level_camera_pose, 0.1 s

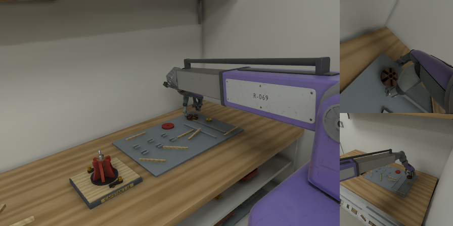R 78 449 1125, 0 100 0, 73 0 68, 73, tips 15 4 122, 24 91 122, 6 92 123, -9 31 79, -18 32 70. Base. Camera 498, -3 37 93, 100 7 0
R520612531500600500573500568073t500500500i500500500m500500500r500500500l500500500 B500500500

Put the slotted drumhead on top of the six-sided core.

R519612531500600500573500568073t500499500i500501500r500499499l501500501
